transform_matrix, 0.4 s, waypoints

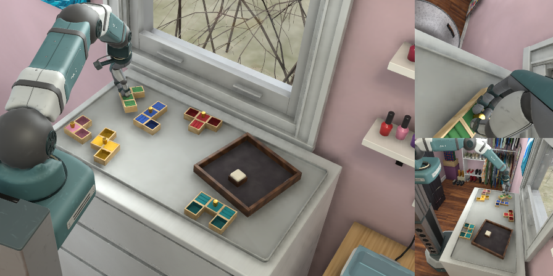R 710 116 55, -15 -41 -90, 66 63 -40, 6, tips 16 37 123, 24 57 124, 6 60 124. Base. Camera -573 -545 1222, 70 21 -69, 34 -94 6
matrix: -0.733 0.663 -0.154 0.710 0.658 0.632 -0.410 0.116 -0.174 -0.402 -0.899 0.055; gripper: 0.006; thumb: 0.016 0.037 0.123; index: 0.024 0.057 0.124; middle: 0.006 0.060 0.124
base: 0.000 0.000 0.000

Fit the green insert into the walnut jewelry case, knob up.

matrix: -0.715 0.681 -0.161 0.708 0.677 0.617 -0.401 0.107 -0.174 -0.396 -0.902 0.108; gripper: 0.000; thumb: 0.015 0.040 0.122; index: 0.023 0.055 0.124; middle: 0.006 0.057 0.123
